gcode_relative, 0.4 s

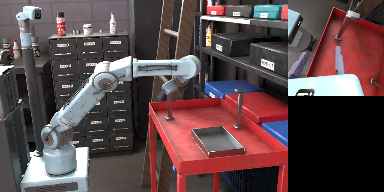R 592 -69 985, -15 74 -66, 86 43 29, 72. Base. Camera 286 -1366 1349, 13 95 -28, 99 -14 -4

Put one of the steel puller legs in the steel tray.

G91 G1 X28.6 Y6.0 Z-13.8 A1.5 B10.0 C-13.4 S72.0
